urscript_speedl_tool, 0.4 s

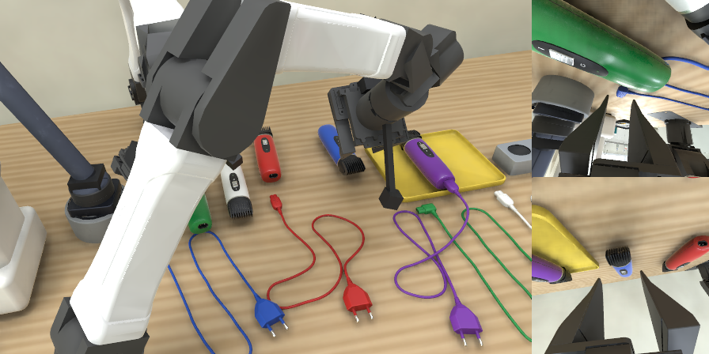R 136 420 573, -18 71 68, -97 0 -25, 55. L -176 448 455, -49 82 -30, 55 2 -84, 33. Camera 1266, -3 63 77, 100 5 0

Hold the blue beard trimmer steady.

speedl(in_tool([0.006, 0.001, 0.027, 0.00, -0.01, -0.01]), a=5) # right
rq_move(68) # right
speedl(in_tool([-0.012, 0.007, 0.018, 0.00, -0.02, 0.03]), a=5) # left
rq_move(142) # left
